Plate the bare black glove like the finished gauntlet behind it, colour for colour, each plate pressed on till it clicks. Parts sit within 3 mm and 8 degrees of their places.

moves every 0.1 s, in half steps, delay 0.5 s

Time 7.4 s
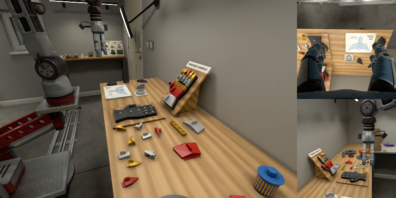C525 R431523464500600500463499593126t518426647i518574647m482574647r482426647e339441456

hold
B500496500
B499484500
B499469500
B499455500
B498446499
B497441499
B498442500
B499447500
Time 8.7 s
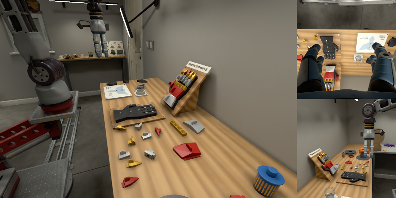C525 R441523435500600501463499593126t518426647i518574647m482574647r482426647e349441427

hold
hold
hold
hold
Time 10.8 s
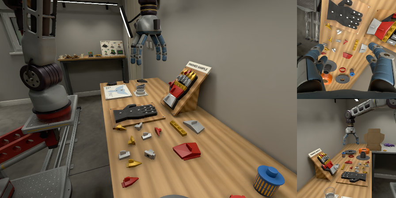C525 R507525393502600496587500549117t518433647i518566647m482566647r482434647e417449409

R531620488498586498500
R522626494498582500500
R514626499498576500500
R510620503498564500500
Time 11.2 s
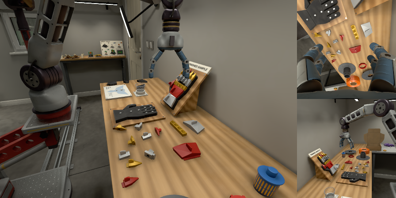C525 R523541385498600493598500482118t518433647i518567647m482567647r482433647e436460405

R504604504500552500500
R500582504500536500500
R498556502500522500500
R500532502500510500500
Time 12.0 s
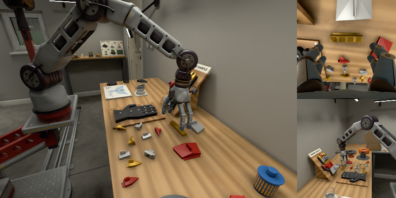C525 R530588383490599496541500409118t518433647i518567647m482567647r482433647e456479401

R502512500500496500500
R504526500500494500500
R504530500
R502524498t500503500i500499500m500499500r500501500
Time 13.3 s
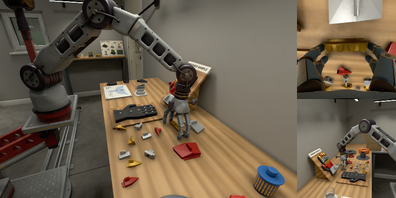C525 R531597383490599496541500409106t518438647i518561647m482560647r482440647e459484400

Rt500511502i500482502m500485501r500515501
R500488500500490500500t500511501
R498464500500474500500t500514500i500481500m500491499r500509499
R490444503500452500500t500511500i500486500m500499499r500501499
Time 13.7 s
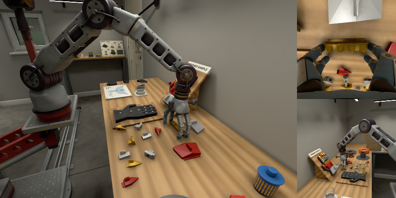C525 R531597383490599496541500409104t518440647i518559647m482556647r482444647e459484400

R479442510500430500500t500509500i500488500m500504499r500496499
R469454518500414502500t500506501i500490501m500507500r500493500
R464470525500408502500t500505501i500491501m500507500r500493500
R462486529500408502500t500505501i500492501m500506500r500494500
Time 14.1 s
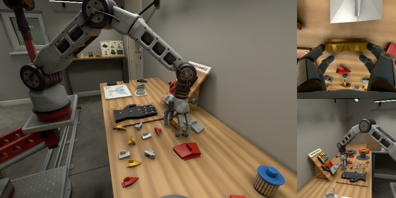C525 R531594383491599495548500412101t518441647i518557647m482541648r482458648e458482400

R462494529500408500500t500505501i500493501r500495500
R464500531500408500500m500503500
R464500533500408502500t500504501i500494501m500502500
R464500533500408502500m500502500r500498500
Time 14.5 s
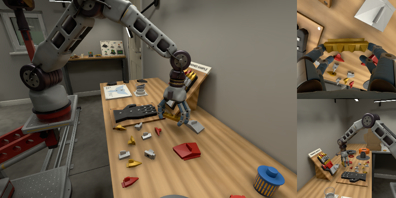C525 R525584386495599491589500454102t518440646i518558646m482546647r482453647e449472404

R464498535500410500500
R465498537500410500500t500504500
R463500539498408502500m500501500
R457500541500408502500
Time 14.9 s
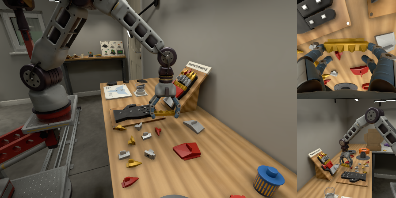C525 R517584393502599490598500520103t518440646i518559646m482551647r482449647e442464408

R453500546500408502500i500495501
R449500548500408500500
R445500550500408500500
R445500546500418500500
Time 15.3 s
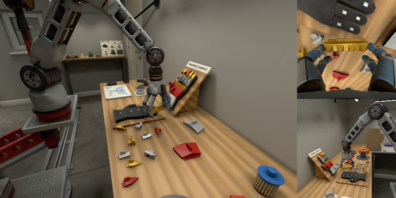C525 R510584401508599492564501577103t518440646i518559646m482552647r482448647e435459411

R451506540500434502500
R466506525500458502500
R483504511500480500500
hold
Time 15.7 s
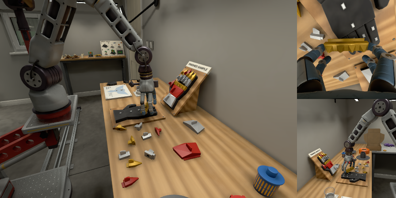C525 R499584411511599499502501600103t518440646i518559646m482552647r482448647e427453414

hold
R500500500
hold
hold
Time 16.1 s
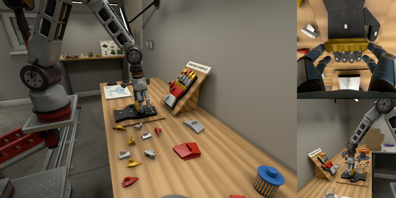C525 R492585417511599502468501595103t518440646i518559646m482552647r482448647e423451415

hold
R502506500502498500500
R502512500504496500500
R502516500
R500514500
R500512500
R500508500
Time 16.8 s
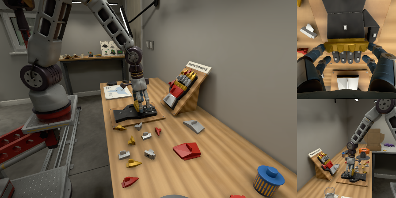C525 R492585417511599503467501595103t518440646i518559646m482552647r482448647e423452415

R500508500
R500508500
R500506500
hold
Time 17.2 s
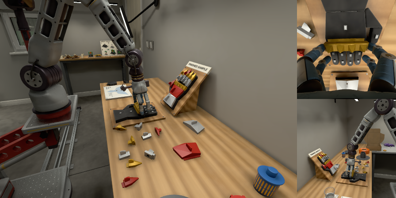C525 R492588417511599504466499594103t518440646i518559646m482552647r482448647e425453415

R500502500
hold
hold
R500500500t500502500i500497500
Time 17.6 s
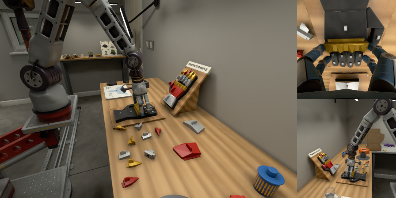C525 R492590417511599504466499594103t518440646i518559646m482552647r482448647e427453415

Rt500499500i500500501
R500500500i500501500
Rt500499500m500501500r500499500
R500498500t500499500i500501500m500502500r500498500
R500496500t500499500i500502500m500503500r500497500
R500488500t500496500i500505500m500506500r500494500
R498480500t500506500i500498500m500500499r500500499
R498482500t500511500i500493500m500497499r500504499
R500490500t500514500i500489500m500493499r500509499
R502496500t500504501i500488500r500504500
Rt500496500i500495500m500495500r500504500
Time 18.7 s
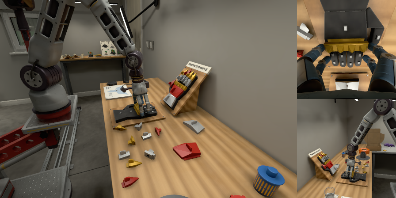C525 R492589417511599504466499594108t518438646i518562647m482554647r482445647e426453415

Rt500496500i500499500m500499500r500501500
Rt500504500i500491500m500490500r500510500
R500502500t500509501i500487500m500488500r500513500
Rt500509501m500489500
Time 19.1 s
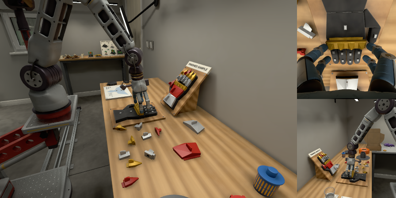C525 R492586417511599504466499594091t518447646i518555647m482551646r482450646e424452415

R500504500t500509500i500487500m500492500r500508499
R500506500
R500512500
R500518500r500501500
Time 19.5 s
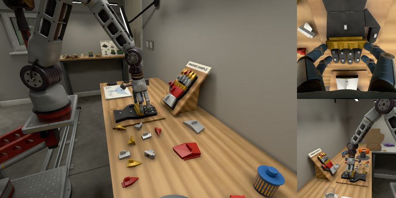C525 R492586417511599504466499594088t518446646i518550646m482544646r482456647e424452415

R500524500
R500530500
R500532500
R498536500t500507501i500488501m500501500r500499500
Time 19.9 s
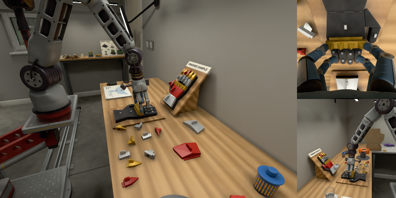C525 R492586417511599504466500594087t518448646i518550646m482535646r482465646e424452415

R498536502t500505501i500489502m500503500r500497501
R498536502t500504501i500490502m500504500r500496501
Ri500491502m500505500r500495500
Rt500503502i500492503r500496500
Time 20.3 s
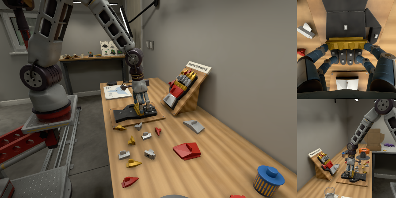C525 R492587417510599504466499594087t518448646i518551645m482534646r482466646e425453415

R498536502502500496500m500503500
Ri500493503r500498500
Rt500503501m500502500
R498534502
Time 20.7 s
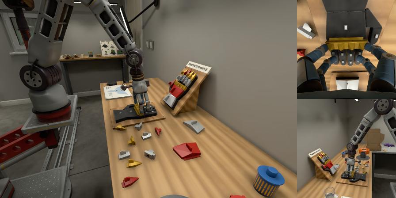C525 R492587417510599504466499594088t518448645i518552644m482537646r482463647e426453415

R498524502r500499500
R498512502t500502501i500495502
R498504500t500501500i500498500
R498496500t500501500i500501499
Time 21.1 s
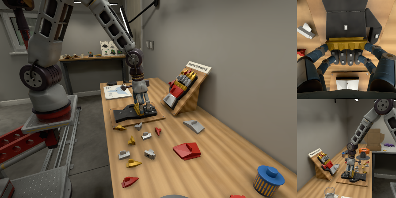C525 R492587417510599504467499594088t518448645i518552644m482541646r482460646e425453415

R498496500t500499500i500501499
R500496500i500501500m500501500r500499500
Rt500499500i500502500m500502500r500498500
Rt500497500i500504500m500504500r500496500
Rt500495500i500505501m500510500r500490500
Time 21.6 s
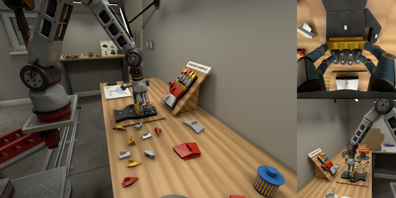C525 R492587417510599504467499594089t518447645i518552644m482541646r482459646e424452415

Rt500494501i500506502m500514500r500486500
Rt500493501i500507502m500515500r500485500
Rt500493501i500507502m500512500r500487500
R500502500t500496500i500503501
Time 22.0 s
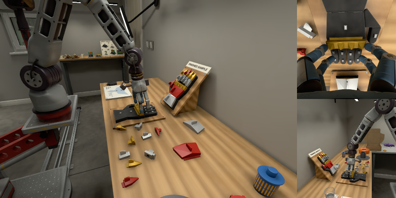C525 R492586417511599505466499594092t518446645i518553644m482542646r482458646e424452415

R500504500t501500500
R500510500t500502500r500499500
R500514500t500507500i500498500m500498500r500502500
R500514500t500507500i500495500m500495500r500505500
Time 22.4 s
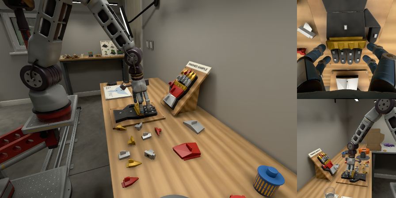C525 R492586417511599505466499594108t518438646i518562646m482558647r482443647e424452415

R500510500t500505500i500495500
Rt500498500i500495500m500496500r500505500
Rt500503501i500493501m500493501r500507501
Rt500514502i500479502m500479501r500520501
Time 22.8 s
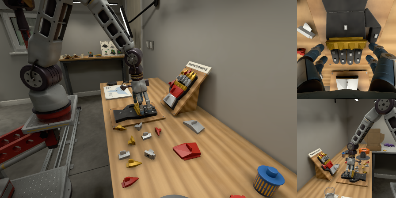C525 R492587417511599505466499594111t518437647i518564647m482562647r482437647e425452415

Rt500525501i500466500m500467499r500533499
Rt500526500i500463498m500469497r500531497
Rt500518501i500473501m500488500r500512500
Rt500510501i500482502m500509502r500500501
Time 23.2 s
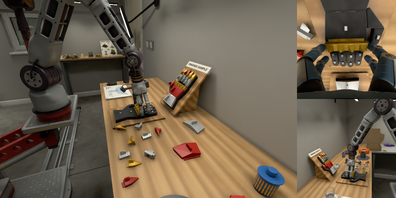C525 R492589417511599505466499594104t518439646i518559646m482557647r482443647e426453415

R498498502t500505500i500487501m500520502r500493500
R500496502t500504500i500491501m500519500r500490500
R500494500t500503501i500494501m500515500r500490500
R500494500t500502501i500497501m500512500r500492500
